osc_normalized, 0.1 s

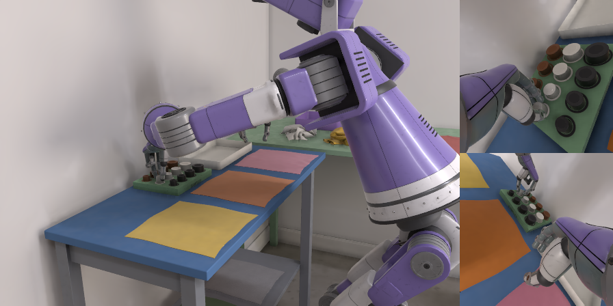R 433 -222 123, 0 0 -100, 84 54 0, 50, tips 15 14 124, 23 79 125, 6 79 125, -10 40 66. L 624 67 47, 0 0 -100, -86 50 0, 14, tips 16 -32 125, 24 -59 125, 7 -62 125, -10 -43 56. Base. Camera -226 1071 484, 49 -83 -27, -86 -50 -2

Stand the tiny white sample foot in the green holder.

[0.000, 0.000, 0.000, 0.000, 0.000, 0.000, -0.04, 0.000, 0.000, 0.000, 0.000, 0.000, 0.000, 0.000, 0.000, 0.000, 0.000, 0.000, 0.000, 0.000, 0.000, -0.007, 0.000, 0.000, 0.000, 1.00, 0.000, 0.000, 0.000, 0.000, 0.000, 0.000, 0.000, 0.000, 0.000, 0.000, 0.000, 0.000, 0.000, 0.000, 0.000]
